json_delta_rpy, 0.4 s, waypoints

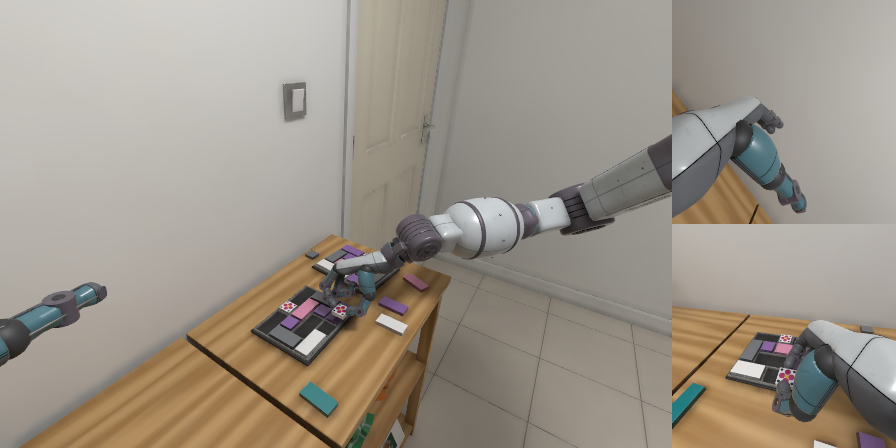R 628 -223 49, 15 52 -84, 96 -28 -1, 14, tips 24 33 134, 26 80 136, 9 55 79. L 814 227 384, 36 -93 -9, -93 -37 8, 119, tips 21 13 152, 30 -130 154, 6 -130 154. Camera 455 361 596, 27 -85 -46, -95 -31 2

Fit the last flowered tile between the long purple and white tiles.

{"right": {"position": {"x": 26.5, "y": 30.6, "z": -12.3}, "rotation": {"roll": -0.2, "pitch": -0.4, "yaw": 0.3}, "grip": 0.00, "thumb": {"thumb_x": 0.1, "thumb_y": 5.5, "thumb_z": -2.5}, "index": {"index_x": 1.2, "index_y": -6.2, "index_z": -2.8}, "middle": {"middle_x": 0.0, "middle_y": 0.0, "middle_z": -0.1}}, "left": {"position": {"x": -0.2, "y": 0.2, "z": 0.0}, "thumb": {"thumb_x": -0.1, "thumb_y": 0.0, "thumb_z": 0.0}}}
